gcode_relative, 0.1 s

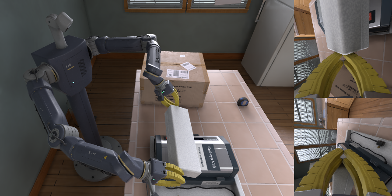R 959 -326 271, 76 44 -47, -41 -23 -88, 0. L 787 42 262, 60 7 -80, -72 -40 -57, 0. Camera 990 -657 981, -36 64 -68, 88 48 0

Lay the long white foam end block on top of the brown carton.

T1 G91 G1 X-0.8 Y1.5 Z7.6 A0.0 B0.0 C0.0 S0.1
T2 G91 G1 X-1.0 Y0.6 Z7.1 A0.0 B0.0 C0.0 S0.4
